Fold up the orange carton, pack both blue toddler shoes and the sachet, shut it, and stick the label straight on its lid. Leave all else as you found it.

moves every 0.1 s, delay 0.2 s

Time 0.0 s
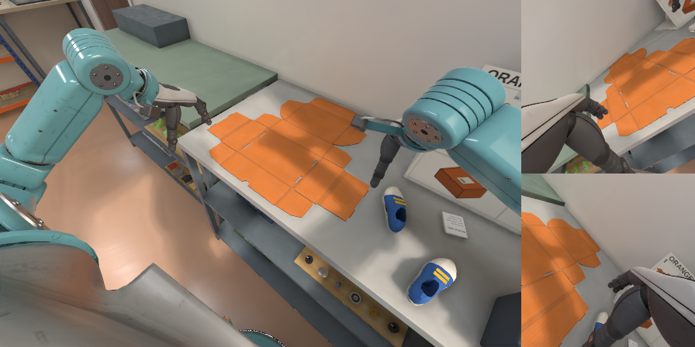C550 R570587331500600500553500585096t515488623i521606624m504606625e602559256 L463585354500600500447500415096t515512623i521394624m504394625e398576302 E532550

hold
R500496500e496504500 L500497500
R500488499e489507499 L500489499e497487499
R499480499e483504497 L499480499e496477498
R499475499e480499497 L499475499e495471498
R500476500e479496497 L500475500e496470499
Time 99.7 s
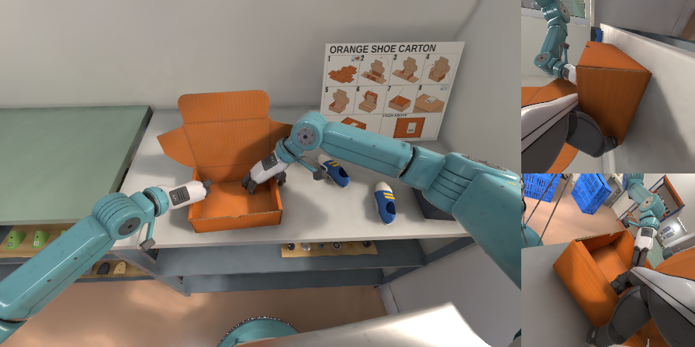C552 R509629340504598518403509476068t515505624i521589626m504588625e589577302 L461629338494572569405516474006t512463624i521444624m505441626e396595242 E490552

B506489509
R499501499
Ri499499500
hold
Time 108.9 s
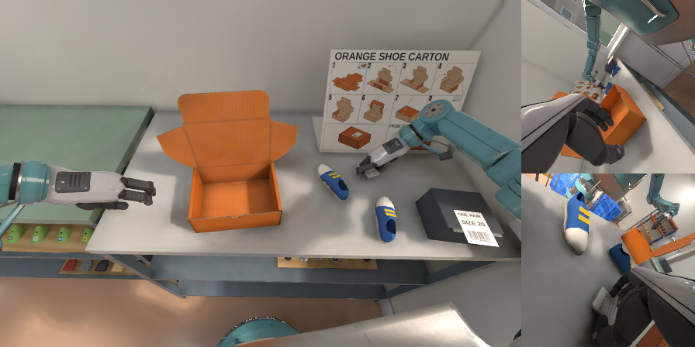C552 R589634359493598520406500466023t517520606i517573607m506544566e612569294 L441597308512595530403518482037t515479624i521428625m505427625e375565232 E490552

R499456500t500503499m500501500e512479497
R495454497m500500502e512480495
R488455492500501501500e514483491
R476464485500503501500
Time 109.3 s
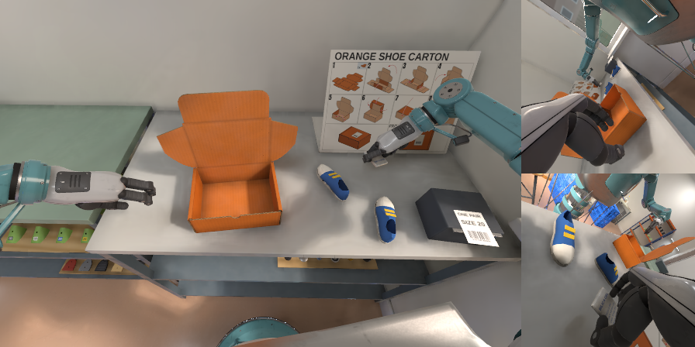C552 R589619359493598520406501466024t516520607i516573608m506544564e617563292 L441597308512595530403518482037t515479624i521428625m505427625e375565232 E490552

R464478477500504500500
R455490472501504501500t501504499i501496498
R451496469501504501500i501495498m500501499
R450499469501504501500t500505499i501494498m500501498
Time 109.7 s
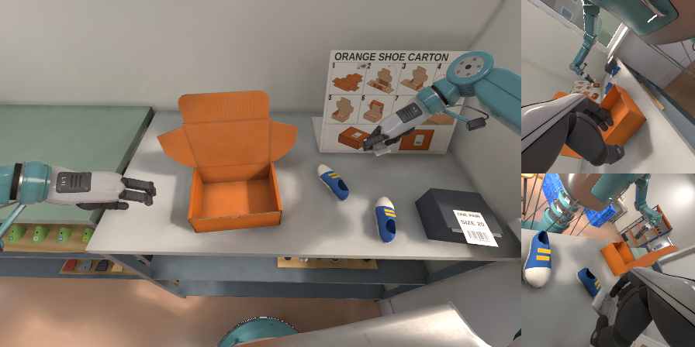C552 R582605355494598521405501469023t516520607i516573608m506544566e624558287 L441598308512595530403518482037t515479624i521428625m505427625e375565232 E490552

R450501469501504501500t500506498
R450501470501504501500m500500498
R449500471501504502500e495504506
R447500476501504502500t500505499e489508513
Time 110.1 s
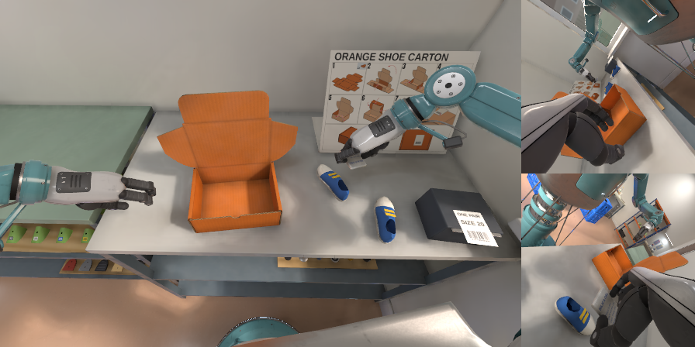C552 R559603341495597523403501475024t517520607i517573607m506545564e627558283 L441598308512595530403518482037t515479624i521428625m505427625e376565232 E490552

R445500482501504501500t500504499i500496499e480513521
R443501489501503501500
R443501497501503501500t500502499i500497499m500500501
R443501502500503500500m500500502
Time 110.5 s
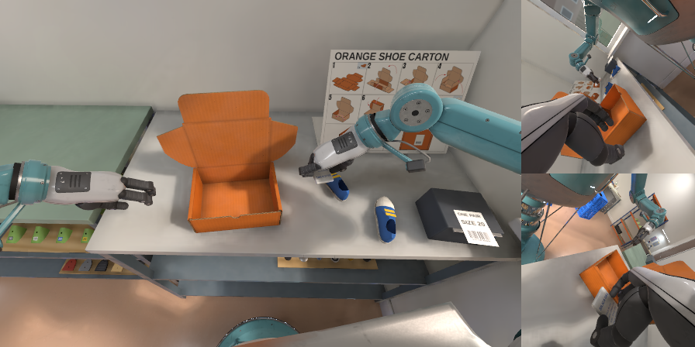C552 R537603331496597525402501481023t517521606i517573607m506545563e622561288 L441597308512595530403518482037t515479624i521428625m505427625e375565232 E490552

R442501504500503500500
R442501505501503501500t500503499i501496499
R443501505501503501500t500504500i501495499
R449500505501503500500t500505499m500500499
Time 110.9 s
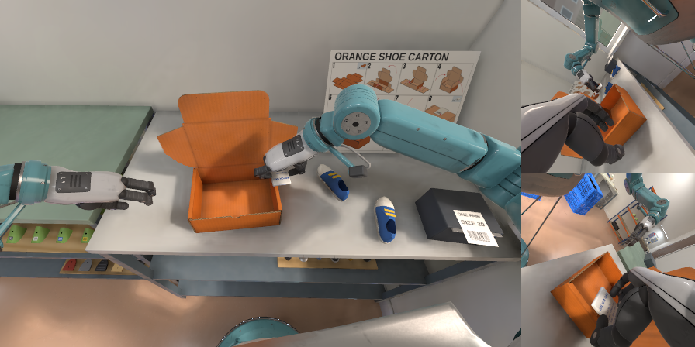C552 R513604331497597526401500485024t517521606i516573608m506545565e604569301 L441597308512595530403518482037t515479624i521428625m505427625e375565232 E490552

R457500504501502500500i500494498
R471501502t500506498m500500498
Ri501494498
R498500501
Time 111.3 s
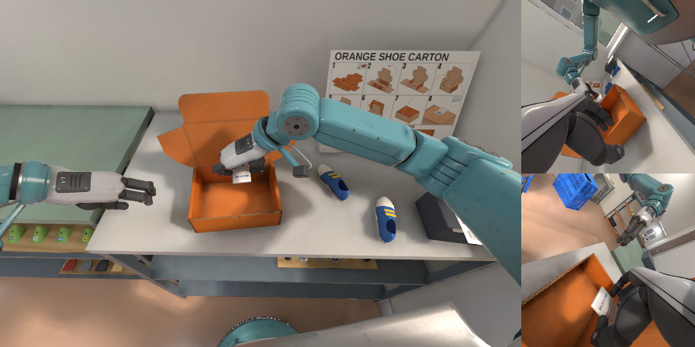C552 R492604333498596527401501489024t516520607i517573608m506545564e584572309 L441597308512595530403518482037t515479624i521428625m505427625e376565232 E490552

R501500500501500501500t501505499i501495499
R500500500t500503499i500497499
Rm500500501
R500502501m500500502
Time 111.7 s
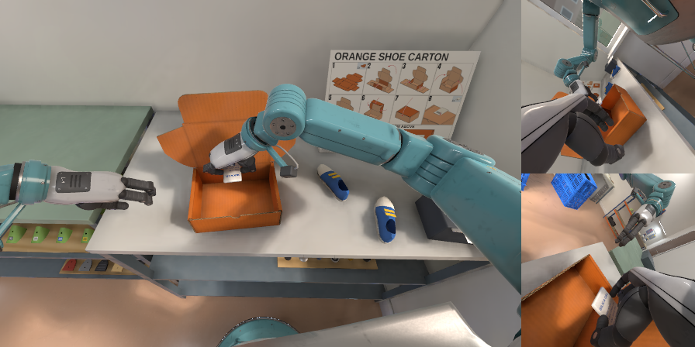C552 R488604333497596528401500489023t516521606i517573608m506545563e581572310 L441597308512595530403518482037t515479624i521428625m505427625e375565232 E490552

R500511503m500500503
R500522506
R499528509
R499530510
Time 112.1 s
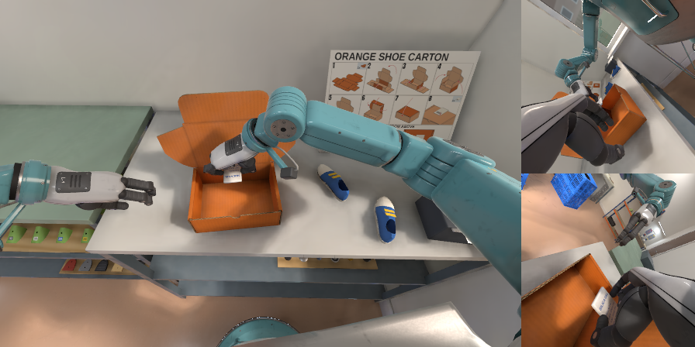C552 R488606333497596528401500489023t516521606i516573608m506544565e582573309 L441597308512595530403518482037t515479624i521428625m505427625e375565232 E490552

R499529509
R500528508
R500524506
R499521504
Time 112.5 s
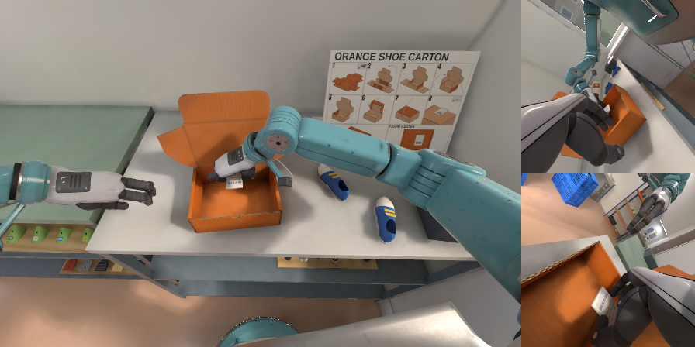C552 R488618337497596528401500489024t516521606i516574608m506545566e581578307 L441597308512595530403518482037t515479624i521428625m505427625e375565232 E490552

R499517502
R500514501
R501513500
R500512500
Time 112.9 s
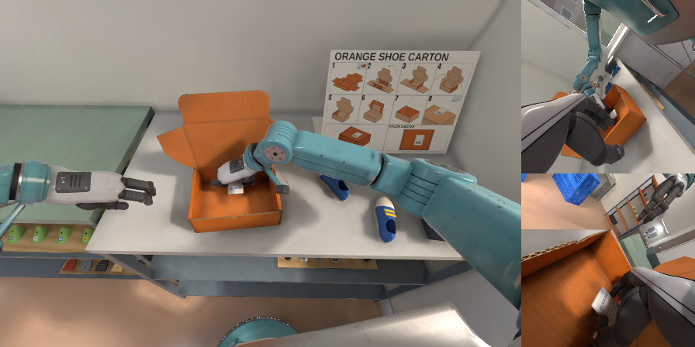C552 R488627339497596528401500489024t516521606i516574608m506545566e579581305 L441597308512595530403518482037t515479624i521428625m505427625e375565232 E490552

R500513500
R500512500
R500507500
hold
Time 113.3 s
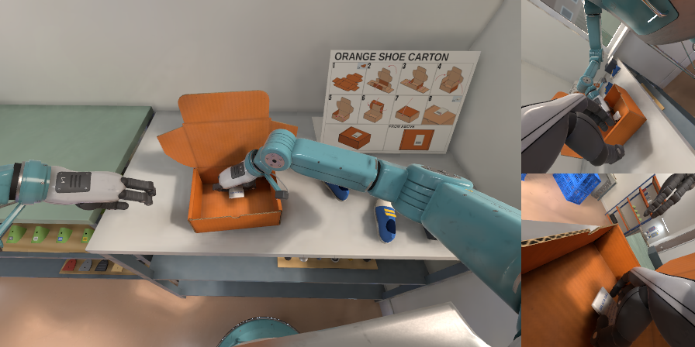C552 R488632339497596528401500489024t516521606i516574608m506545566e579583304 L441597308512595530403518482037t515479624i521428625m505427625e375565232 E490552

R500500500
hold
hold
R500499500t500501500i500498500
R500497500t500499500i500499500e500495503
